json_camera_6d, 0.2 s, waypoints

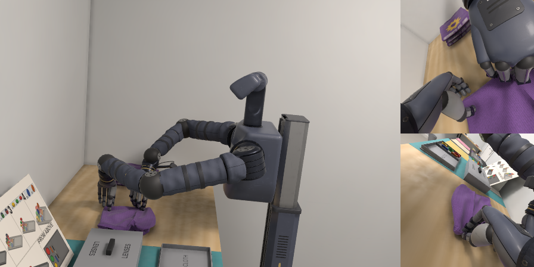R -234 302 1875, -10 98 14, -22 12 -97, 0, tips 12 39 125, 18 51 126, 4 51 126, -13 47 121, -27 49 109. L -369 299 1869, -8 99 9, 11 10 -99, 31, tips 15 -22 124, 21 -68 126, 4 -68 125, -12 -68 122, -27 -70 109. Base. Camera 1536, 9 -97 -21
{"right": {"position": [-0.234, 0.302, 1.875], "rotation": [0.970, 0.132, -0.203, -0.218, 0.116, -0.969], "gripper": 0.000, "thumb": [0.012, 0.039, 0.125], "index": [0.018, 0.051, 0.126], "middle": [0.004, 0.051, 0.126], "ring": [-0.013, 0.047, 0.121], "little": [-0.027, 0.049, 0.109]}, "left": {"position": [-0.369, 0.299, 1.869], "rotation": [0.990, 0.074, 0.118, 0.110, 0.100, -0.989], "gripper": 0.031, "thumb": [0.015, -0.022, 0.124], "index": [0.021, -0.068, 0.126], "middle": [0.004, -0.068, 0.125], "ring": [-0.012, -0.068, 0.122], "little": [-0.027, -0.070, 0.109]}, "base": [0.000, 0.000, 0.000]}

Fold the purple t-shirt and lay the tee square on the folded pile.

{"right": {"position": [-0.234, 0.302, 1.876], "rotation": [0.970, 0.131, -0.203, -0.218, 0.116, -0.969], "gripper": 0.000, "thumb": [0.018, 0.063, 0.115], "index": [0.019, 0.037, 0.120], "middle": [0.004, 0.044, 0.122], "ring": [-0.013, 0.048, 0.122], "little": [-0.027, 0.049, 0.109]}, "left": {"position": [-0.370, 0.302, 1.869], "rotation": [0.990, 0.073, 0.117, 0.110, 0.097, -0.989], "gripper": 0.022, "thumb": [0.015, -0.027, 0.124], "index": [0.021, -0.062, 0.126], "middle": [0.004, -0.063, 0.125], "ring": [-0.012, -0.062, 0.122], "little": [-0.027, -0.066, 0.109]}, "base": [0.000, 0.000, 0.000]}
